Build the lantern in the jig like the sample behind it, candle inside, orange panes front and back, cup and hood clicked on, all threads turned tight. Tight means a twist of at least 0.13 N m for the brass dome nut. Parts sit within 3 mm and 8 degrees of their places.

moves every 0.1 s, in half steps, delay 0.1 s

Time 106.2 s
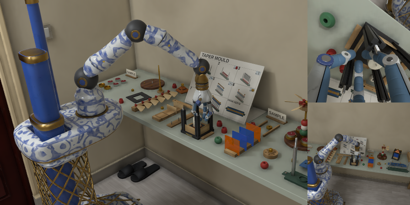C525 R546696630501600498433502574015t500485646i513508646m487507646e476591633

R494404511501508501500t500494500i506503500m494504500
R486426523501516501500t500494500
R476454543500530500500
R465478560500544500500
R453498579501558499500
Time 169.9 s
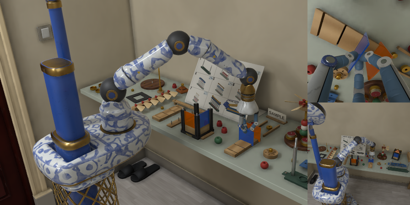C525 R590704601498600499575502566000t500491646i505504646m495504645e521601603

R499452501
R500430500
R499410501
R494398505499506501500
R484396512499512501500
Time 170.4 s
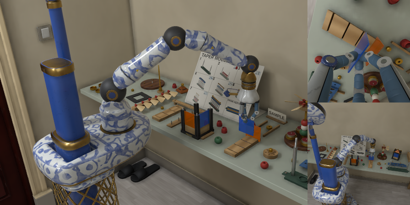C525 R590687602497600498575503566000t500491646i505504646m495504645e516593603

R467414524500524500500
R450438534500538500500
R429464550500554500500
R413484564500566500500
R401496572503576500500
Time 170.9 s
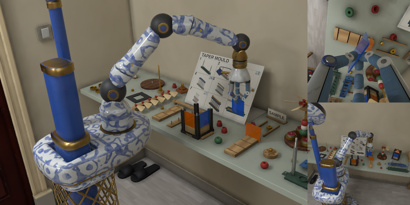C525 R577670611497600498593503537000t500491646i505504646m495504645e500579609

R397500573503580500500
R392500574501582501500
R395500575501580504500
R400502571503576503500
R407502567503572503500
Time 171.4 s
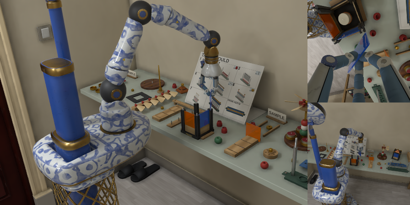C525 R550670632497600501594503466000t500491646i505504646m495504645e480569615

R419500559501562504500
R435500547501550504500
R456500531501536501500
R470500521501524501500
R485500510
